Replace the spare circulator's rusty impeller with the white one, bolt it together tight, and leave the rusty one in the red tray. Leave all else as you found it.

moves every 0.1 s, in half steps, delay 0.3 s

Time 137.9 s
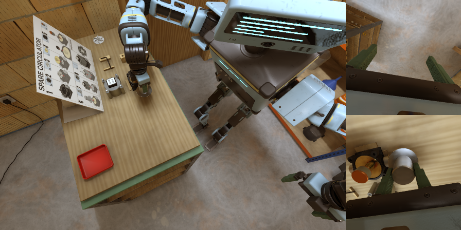C566 R470686362500600500544500410043e466629440 L605657248501600500559500419110e677616272

R500530500
R499518502
R500512500
hold
hold
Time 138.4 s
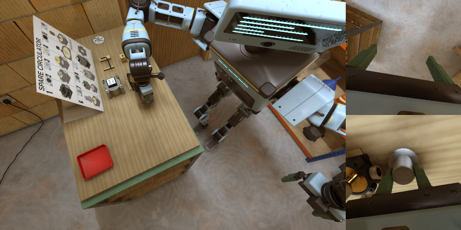C566 R470697361500600500545500411043e465634438 L604657249501600500559500419110e677616272

R500500500
hold
R500500500500500500515
hold
hold
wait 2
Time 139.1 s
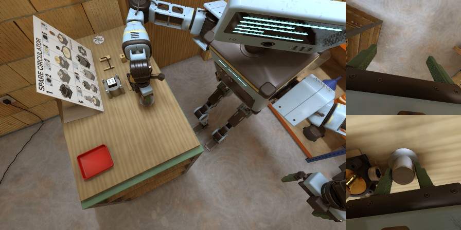C566 R470698361500600500545500411058e465634438 L604657249501600500559500419110e677616272

hold
R500490500
R500478500e501486502
R500464500e505476504
R499454504
R493450515
R484446533500500500494
R469450560
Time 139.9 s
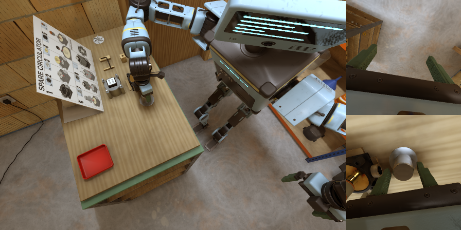C566 R471692361500600500545500411058e466630438 L604657249501600500559500419110e677616272

R461458582
R456472591
R457486587e525510576
R465502567
R477518547
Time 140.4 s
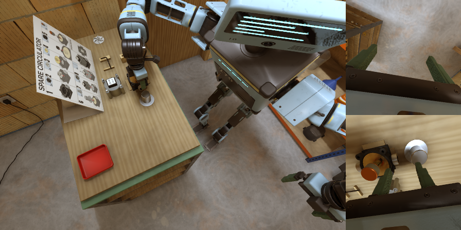C566 R463679375500600500545500411052e469630455 L604657249501600500559500419110e677616272

R489534524
R496542507
R500536500
R501524498
R500512500
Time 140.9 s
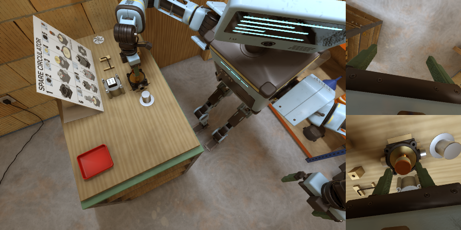C566 R456683389500600500545500411052e473634464 L605657249501600500559500419110e677616272

hold
hold
hold
R502500499
R502502499498502499460
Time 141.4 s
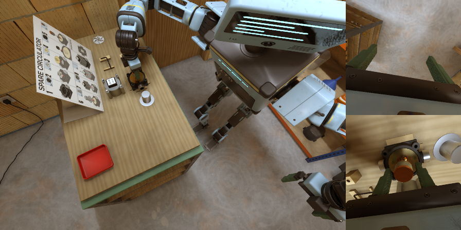C566 R456688389500600500545500411052e473635465 L604657249501600500559500419110e677616272

R500502500498502499460
R500500500500500500460
R500500500500500500463
hold
hold
hold
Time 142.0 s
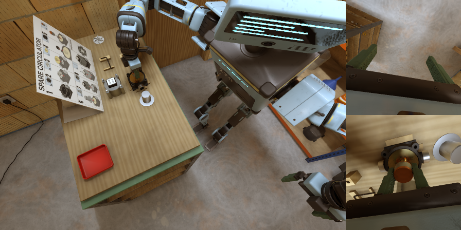C566 R457688389500600499545499410037e473635465 L604657249501600500559500419110e677616272

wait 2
R500484500
R500466500
R500448500
R499438502e503476497
R491448516e507478504
R478464533
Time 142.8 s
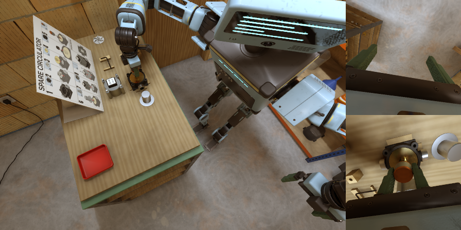C566 R456682389500600499544499410037e473634465 L604657249501600500559500419110e677616272

R464482556
R453494572
R448504581
R448508581
R449512579
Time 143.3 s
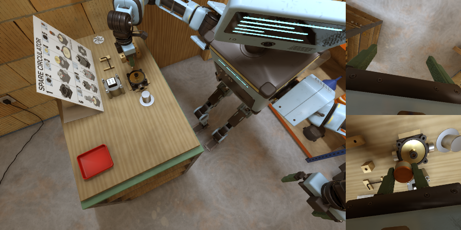C566 R449674400500600499544499410037e477633471 L604657249501600500559500419110e677616272

R453518573
R460522563
R468522549
R481522530
R491520516
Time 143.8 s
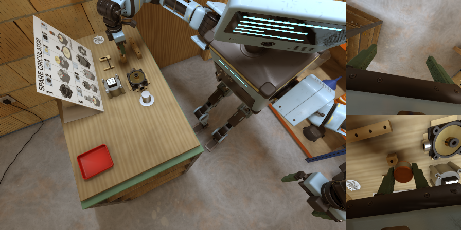C566 R436678420500600499544499410037e482639480 L604657249501600500559500419110e677616272

R496510505
hold
R500498500
hold
hold
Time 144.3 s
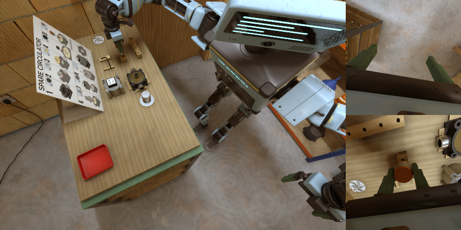C566 R433682424500600500544500410037e483641482 L604657249501600500559500419110e677616272

R502500501
R502502501500498500500
R502506501
R502508501
R500510500
R500510500
R500510500
R500510500
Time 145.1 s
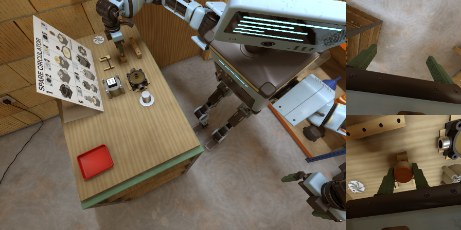C566 R433684425500600500545500411037e484641483 L604657249501600500559500419110e677616272

R500510500
R500510500
R499510502
R502510501
R502510501
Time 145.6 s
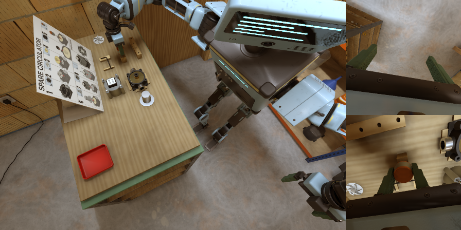C566 R433687424500600500545500411037e484642483 L604657249501600500559500419110e677616272

R500510500
R500510500
R500510500
R500510500
R500510500
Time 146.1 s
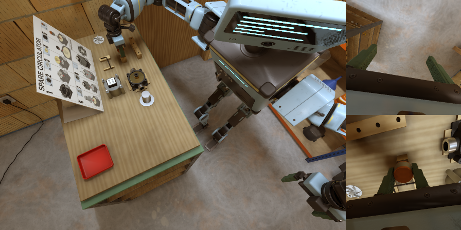C566 R433690425500600500545500411037e484643483 L604657249501600500559500419110e677616272

R501510498
R501508498
R500508500
hold
hold
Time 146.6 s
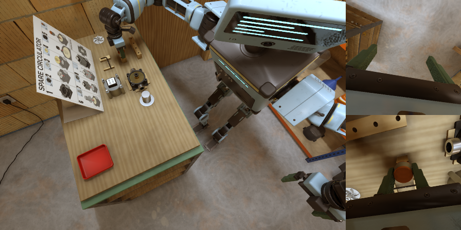C566 R433693425500600500545500411037e484643483 L604657249501600500559500419110e677616272

R500500500500500500515
hold
hold
hold
hold
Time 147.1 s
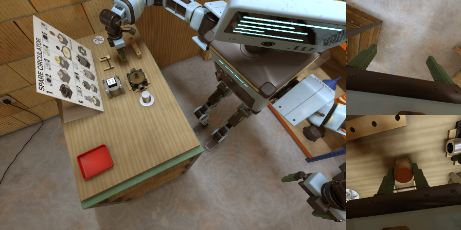C566 R433694425500600500545500411051e484643483 L604657249501600500559500419110e677616272

hold
R500492500
R500482500
R500468500
R503460497e497486495
R512460483e494482492 Le500496500
R521466465500500500488
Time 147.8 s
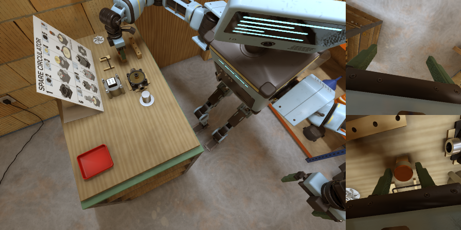C566 R433691425500600500545500411052e484643483 L604657249501600500559500419110e677616272

R536478442
R549484421
R556494410
R557502409e472478454
R554508412
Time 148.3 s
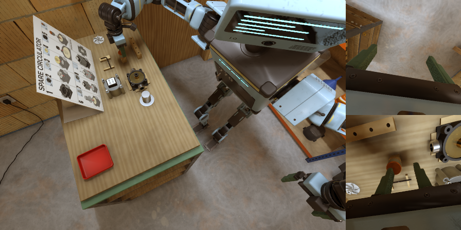C566 R441682413500600500545500411040e481639479 L604657249501600500559500419110e677615272

R548514423
R539524441501500498500
R527530460
R513536479500500500500
R504536493
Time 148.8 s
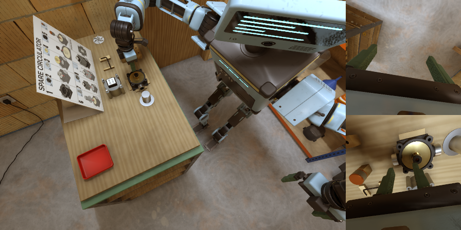C566 R454685392500600500545500411040e473635466 L605657248501600500559500419110e677615272

R500530500
R499522502
hold
hold
hold
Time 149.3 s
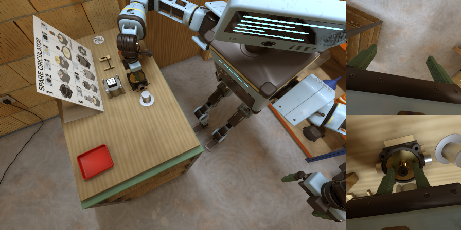C566 R457694389500600500545500411040e472637464 L604657249501600500559500419110e677615272

hold
R498500499500500500460
hold
R500500500
hold
hold
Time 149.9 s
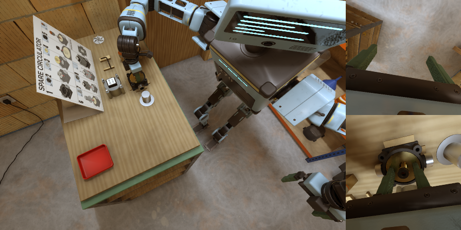C566 R456694388500600500545500411030e472637464 L604657249501600500559500419110e677615272

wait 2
R500490500
R499476498e502486499
R493460483e496478486
R486452464e488476465
R476448441e481468440
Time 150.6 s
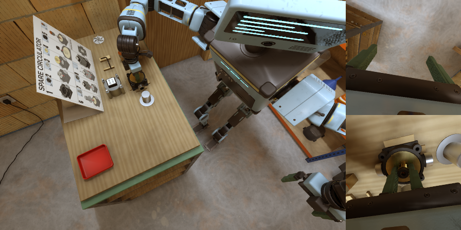C566 R456692388500600500545500411023e472636464 L604657249501600500559500419110e677615272

R467450421
R463462409499500502500
R463482407
R463510409
R465536416
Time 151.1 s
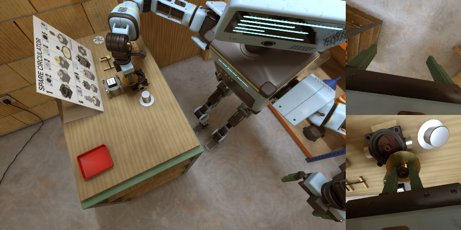C566 R449680371500600500545500411023e467629447 L604657248501600500559500419110e677615272

R473566437
R482582461e494528458
R491582483
R495566494
R499548498
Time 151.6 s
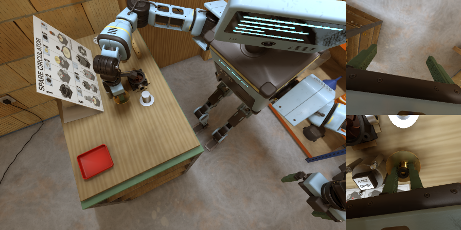C566 R442694352500600500545500411023e465633427 L604657248501600500559500419110e677616272

R500534500
R502520501
R499512502
hold
hold
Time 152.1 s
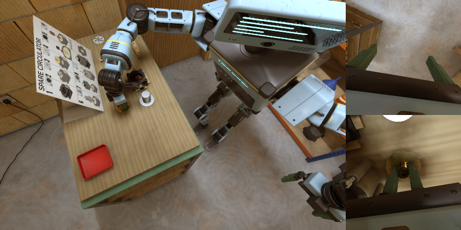C566 R442704351500600500545500411023e464638425 L604657248501600500559500419110e677616272

hold
R500500500500500500517
hold
hold
hold
hold
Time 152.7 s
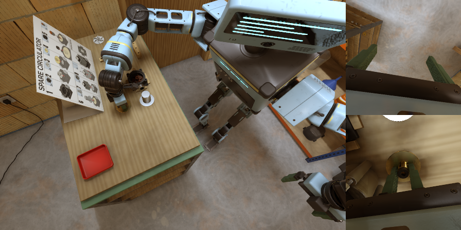C566 R441704351500600500545500411038e464638425 L604657249501600500559500419110e677616272

hold
R500490500
R500478500
R500464500
R502454501499500502500
R499446502495500511500
R500438506489500522487
